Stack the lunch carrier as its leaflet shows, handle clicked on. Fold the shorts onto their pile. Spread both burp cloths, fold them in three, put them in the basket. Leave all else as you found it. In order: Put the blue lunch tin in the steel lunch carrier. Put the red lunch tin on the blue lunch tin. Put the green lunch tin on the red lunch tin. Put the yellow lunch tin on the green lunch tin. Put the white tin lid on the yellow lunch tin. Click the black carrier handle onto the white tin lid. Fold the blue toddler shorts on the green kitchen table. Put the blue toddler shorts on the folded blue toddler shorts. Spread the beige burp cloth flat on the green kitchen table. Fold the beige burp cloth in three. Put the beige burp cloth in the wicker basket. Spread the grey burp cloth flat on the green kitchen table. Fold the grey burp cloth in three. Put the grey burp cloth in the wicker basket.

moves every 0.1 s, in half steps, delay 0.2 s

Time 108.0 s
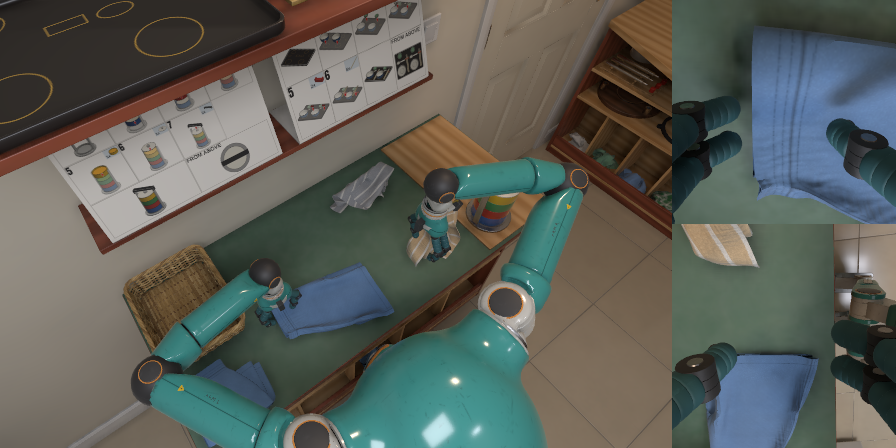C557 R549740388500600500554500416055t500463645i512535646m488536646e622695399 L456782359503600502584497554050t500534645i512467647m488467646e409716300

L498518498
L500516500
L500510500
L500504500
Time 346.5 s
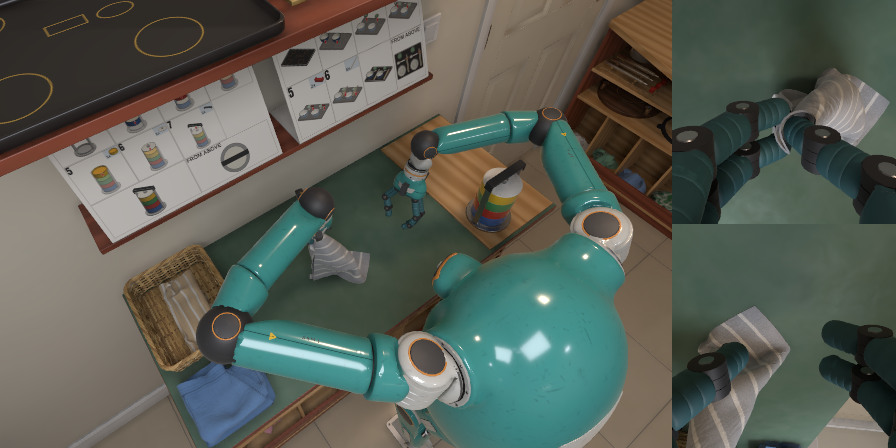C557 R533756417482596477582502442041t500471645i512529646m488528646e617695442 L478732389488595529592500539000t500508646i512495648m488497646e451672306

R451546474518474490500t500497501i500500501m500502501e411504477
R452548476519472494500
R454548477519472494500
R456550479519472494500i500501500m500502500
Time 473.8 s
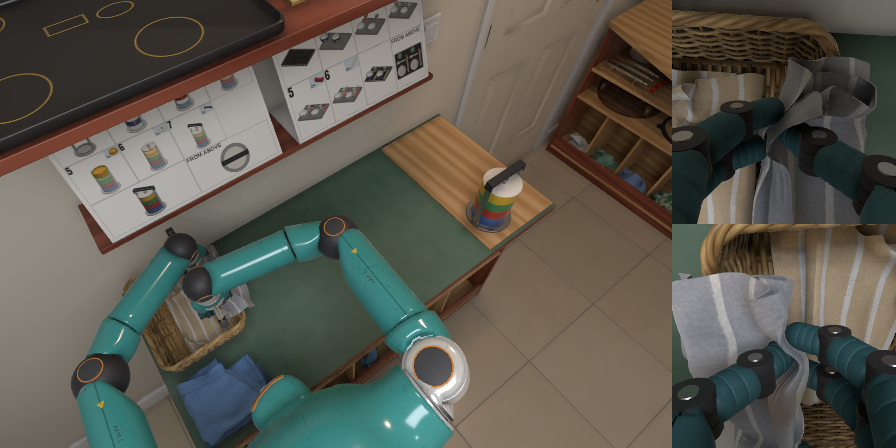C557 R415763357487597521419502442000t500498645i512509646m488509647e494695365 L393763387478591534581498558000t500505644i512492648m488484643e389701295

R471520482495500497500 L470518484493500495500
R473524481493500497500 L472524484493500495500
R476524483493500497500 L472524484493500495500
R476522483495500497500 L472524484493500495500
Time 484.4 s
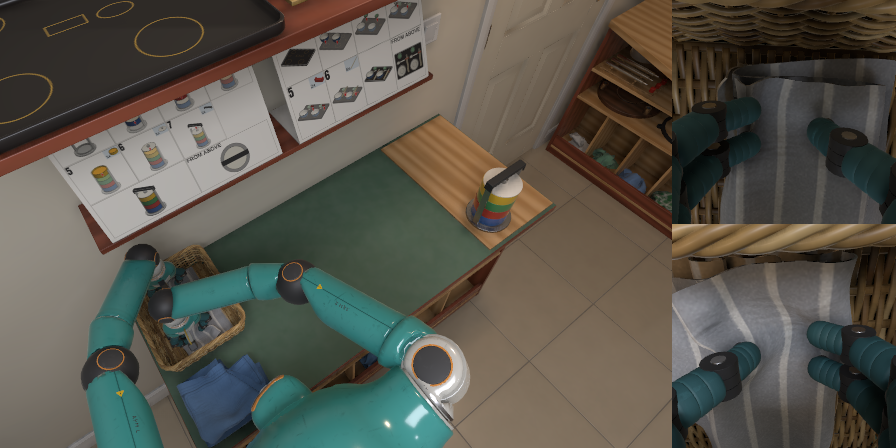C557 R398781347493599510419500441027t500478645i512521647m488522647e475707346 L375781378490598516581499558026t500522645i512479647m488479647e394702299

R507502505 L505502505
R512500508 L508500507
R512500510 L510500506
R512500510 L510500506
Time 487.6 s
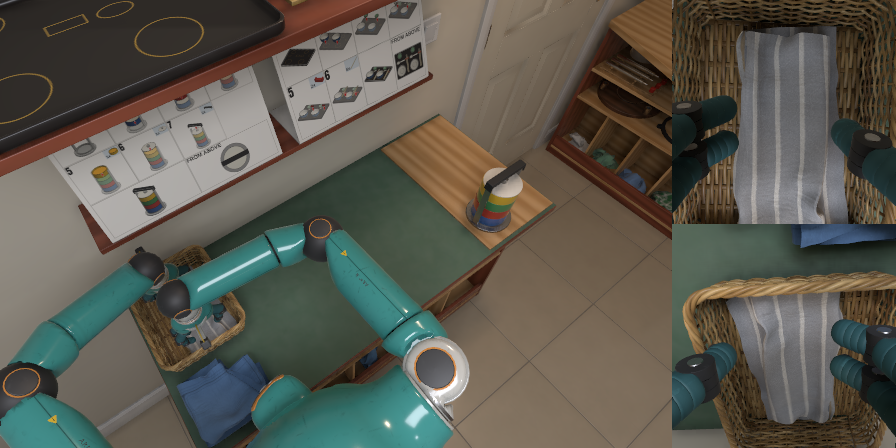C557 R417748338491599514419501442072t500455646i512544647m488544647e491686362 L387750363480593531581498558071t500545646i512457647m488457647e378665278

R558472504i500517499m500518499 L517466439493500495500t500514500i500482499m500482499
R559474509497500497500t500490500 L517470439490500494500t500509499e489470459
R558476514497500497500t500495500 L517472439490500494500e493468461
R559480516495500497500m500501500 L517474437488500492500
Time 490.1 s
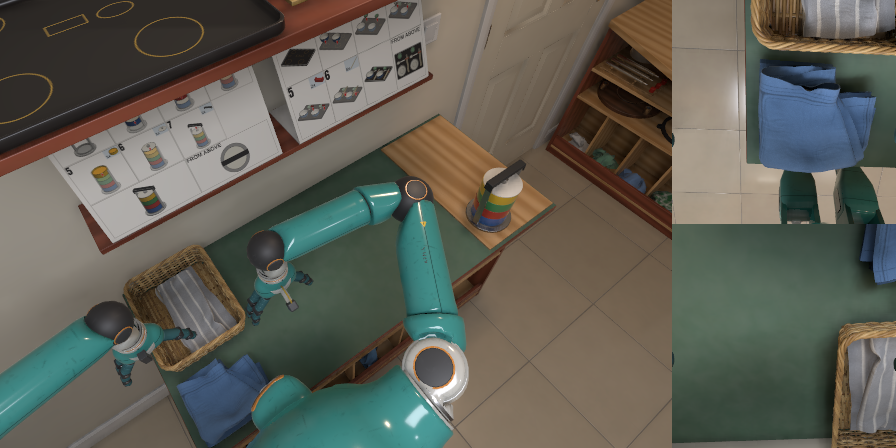C557 R463730347497600505419500442126t500425646i512574646m488574646e532677376 L401727313495600508581499558126t500575645i512426647m488426647e370650245

done
